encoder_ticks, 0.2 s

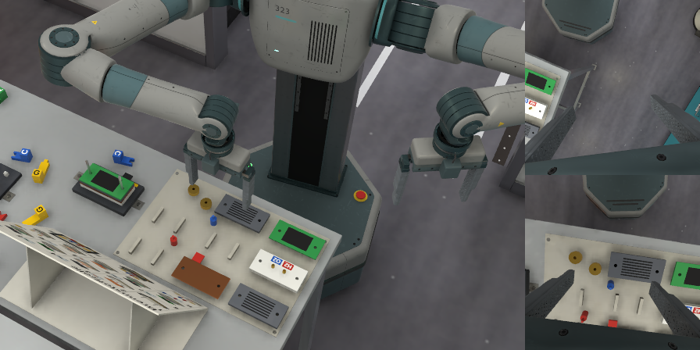R joints 98 29 -97 121 -86 84 -79, 484 -85 946, 0 -1 -100, 17 99 -1, 128. L joints 130 66 -110 124 112 -95 79, 449 361 1091, 0 0 -100, -39 92 0, 128. Torso joints 675. Base. Camera 1326 264 2279, -56 -17 -81, -31 95 2
3166,2378,940,3429,1072,3002,1153,128,3523,2802,794,3458,3318,965,2942,128,675,0,0,2048

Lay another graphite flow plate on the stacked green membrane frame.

3139,2299,925,3398,1040,2979,1203,128,3525,2801,795,3457,3321,964,2942,128,673,0,0,2048
